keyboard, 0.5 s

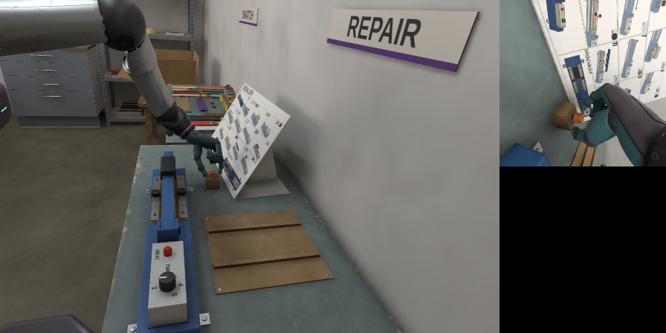R -81 454 840, 30 79 -54, 88 0 48, 21, tips 15 21 124, 15 71 126, 6 43 74, -10 40 66, -21 39 59. Base. Camera 511, 4 45 89, 100 -8 0

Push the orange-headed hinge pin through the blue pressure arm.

> x12 thumb 0 9 0 index 0 -10 0
